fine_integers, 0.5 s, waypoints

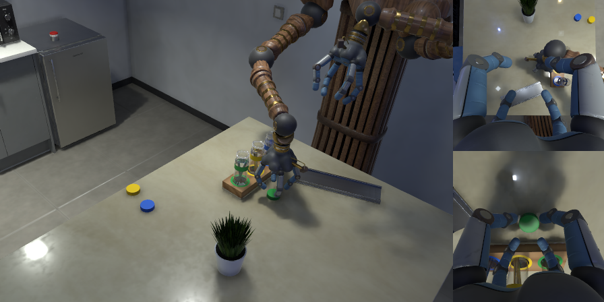R 787 108 55, 0 0 -100, 68 -73 0, 67, tips 0 -44 179, 44 0 179, 0 43 178, -44 0 179. L 680 204 461, 54 1 -84, 60 -71 38, 98, tips 0 59 179, 59 0 179, 0 -58 179, -59 0 179. Base. Camera 1910 758 1123, -63 -51 -58, -66 75 6
78732,10815,5489,-29183,-11553,54,6721,0,-4380,17868,4374,-2,17883,32,4301,17832,-4351,12,17871,67954,20395,46149,26156,10848,7737,9770,0,5882,17878,5861,-28,17864,-34,-5848,17867,-5859,16,17893,0,0,0

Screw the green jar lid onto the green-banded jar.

78826,10737,1700,-29206,-11709,8,6764,0,-4398,17873,4409,-2,17894,31,4334,17842,-4398,12,17899,67957,20385,46146,26158,10847,7732,9783,0,5891,17876,5870,-28,17857,-34,-5857,17860,-5852,16,17837,-3,4,-2
